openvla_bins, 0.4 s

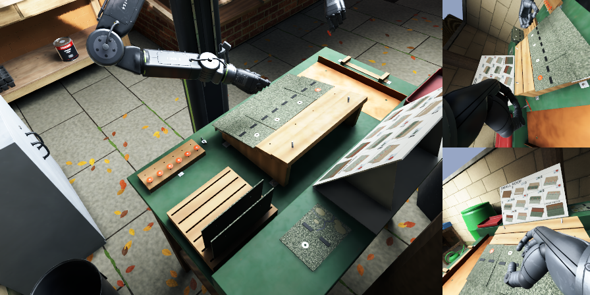R 142 -227 980, 69 -13 71, 65 55 -53, 14, tips 14 20 91, 14 58 92, 5 36 62, -9 34 55, -18 33 50. L 406 -416 1048, 45 69 57, 27 -71 65, 0, tips 16 -32 91, 17 -43 92, 5 -37 53, -8 -36 47, -19 -35 43. Base. Camera 1625, -8 -64 -76

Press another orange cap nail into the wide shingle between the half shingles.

132 127 133 128 128 128 44 128 128 128 128 128 128 128 128 128 128 128 128 128 128 128 94 155 123 134 73 126 1 128 128 128 128 128 128 128 128 128 128 128 128 128 128 128 128 128 128
